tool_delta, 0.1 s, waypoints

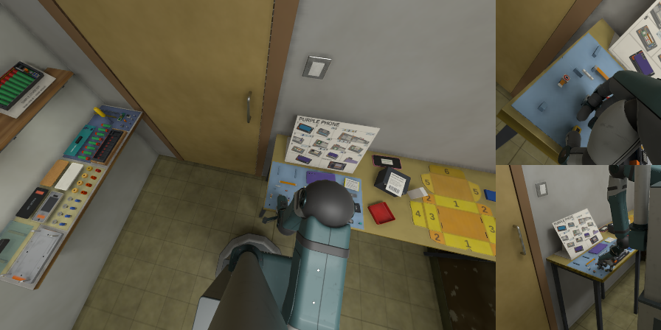R 165 903 161, 0 100 -1, 21 0 98, 9, tips 18 30 107, 18 64 108, 6 44 74. Base. Head 100 66. Camera 908, 0 91 41, 100 0 0

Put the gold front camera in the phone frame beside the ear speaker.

R500500500500499501494t500504500i501495500m499500500 B500500500 E499500
